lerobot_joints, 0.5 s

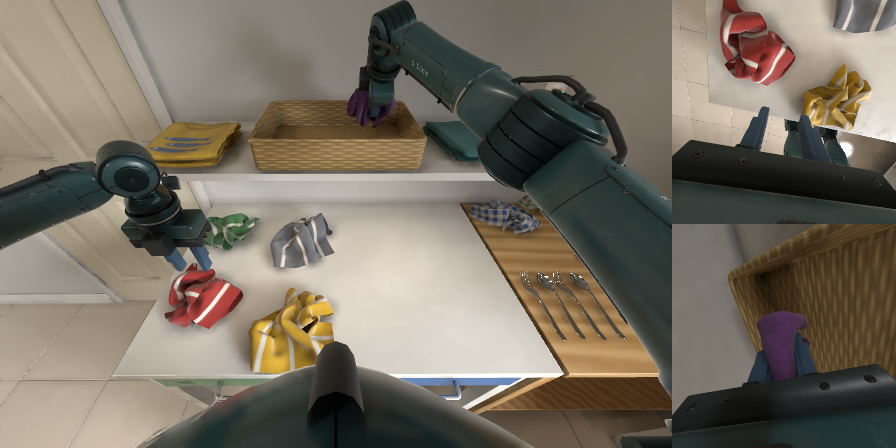R joints 98 0 -72 28 -121 70 118, 757 -95 1239, 64 0 -77, -77 0 -64, 23. L joints 71 64 -69 117 84 -97 52, 399 278 1060, 1 0 -100, 1 -100 0, 40. Torso joints 500. Base. Head 0 43. Camera 112 0 1433, 73 0 -68, 0 -100 0
{"right_j1.pos": 97.9, "right_j2.pos": 0.3, "right_j3.pos": -72.1, "right_j4.pos": 28.2, "right_j5.pos": -120.9, "right_j6.pos": 69.8, "right_j7.pos": 118.3, "right_grip.pos": 21, "left_j1.pos": 71.1, "left_j2.pos": 64.0, "left_j3.pos": -69.0, "left_j4.pos": 117.4, "left_j5.pos": 84.2, "left_j6.pos": -96.9, "left_j7.pos": 52.3, "left_grip.pos": 36, "t1.pos": 500.0, "forward.pos": 0.0, "left.pos": 0.0, "turn_left.pos": 0.0, "pan.pos": 0.0, "tilt.pos": 43.0}

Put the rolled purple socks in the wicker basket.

{"right_j1.pos": 96.4, "right_j2.pos": -1.4, "right_j3.pos": -72.4, "right_j4.pos": 24.4, "right_j5.pos": -121.0, "right_j6.pos": 66.9, "right_j7.pos": 117.1, "right_grip.pos": 20, "left_j1.pos": 71.1, "left_j2.pos": 64.0, "left_j3.pos": -69.0, "left_j4.pos": 117.4, "left_j5.pos": 84.2, "left_j6.pos": -96.9, "left_j7.pos": 52.3, "left_grip.pos": 36, "t1.pos": 500.0, "forward.pos": 0.0, "left.pos": -0.2, "turn_left.pos": 0.0, "pan.pos": 0.1, "tilt.pos": 42.8}
